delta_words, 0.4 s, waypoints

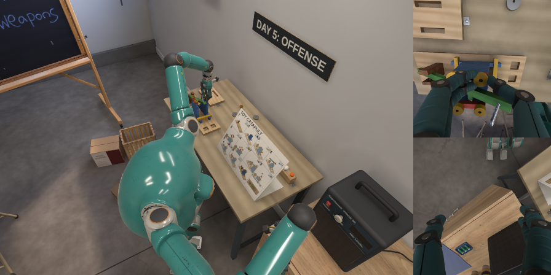R 247 865 276, 0 100 0, 12 0 99, 126, tips 0 -75 146, 12 74 147, -12 74 147. L -5 1028 1263, -2 100 3, 46 4 -89, 14, tips 0 16 144, 12 -16 146, -12 -15 146. Base. Camera 1204, 0 75 66, 100 1 0

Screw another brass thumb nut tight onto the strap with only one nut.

R right 0m500500500 L left 1 near 1 cw 12 close 14t500473486i500524489m500520491
